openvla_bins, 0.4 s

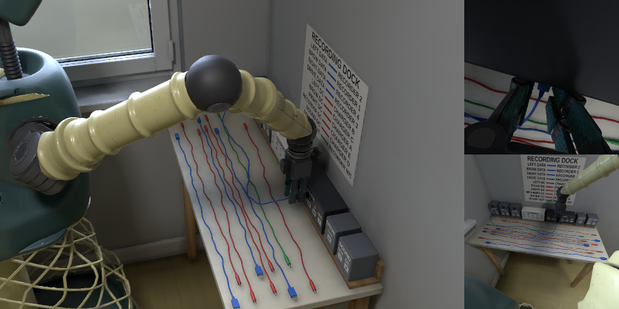R 190 118 1681, 0 81 59, 26 57 -78, 25. Base. Camera 1904, 0 -81 -59

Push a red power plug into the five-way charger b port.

125 122 122 128 128 128 57 128 128 128
